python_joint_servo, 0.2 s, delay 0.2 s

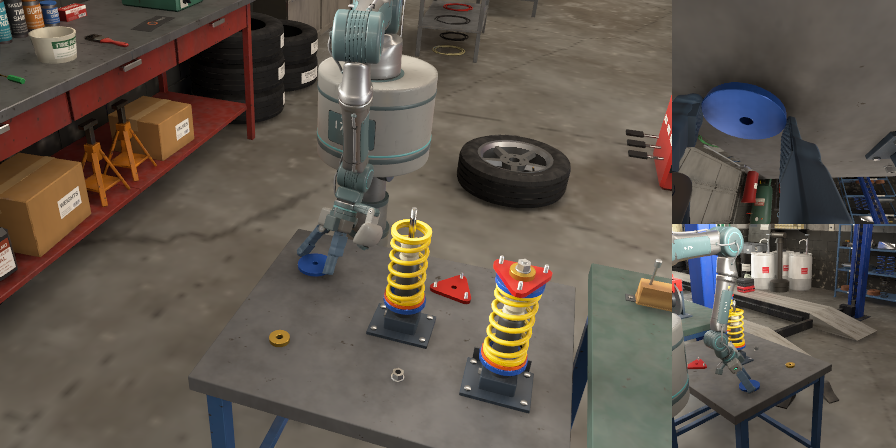R joints -19 80 119 14 -49 24, 471 106 24, 52 -1 -85, 25 96 14, 87. Torso joints 343. Base. Camera 1631 729 972, -76 -39 -53, -48 88 3
arm.servo_j([-0.338, 1.388, 2.073, 0.250, -0.860, 0.420])
arm.gripper.move(0.087)
torso.move(0.343)
base.move(0.000, 0.000, 0.000)

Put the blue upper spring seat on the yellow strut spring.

arm.servo_j([-0.337, 1.372, 2.090, 0.247, -0.862, 0.422])
arm.gripper.move(0.078)
